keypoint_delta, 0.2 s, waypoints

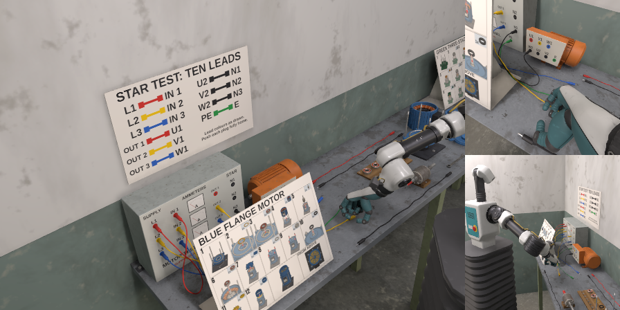R 311 945 1070, -22 92 -33, -68 9 73, 11, tips 17 28 106, 18 65 108, 6 43 74, -10 40 66, -21 39 59. Base. Camera 1004, -5 52 85, 100 9 0

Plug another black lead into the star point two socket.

R514507488515507510502503510t500500500i500500500m500500500r500500500l500500500
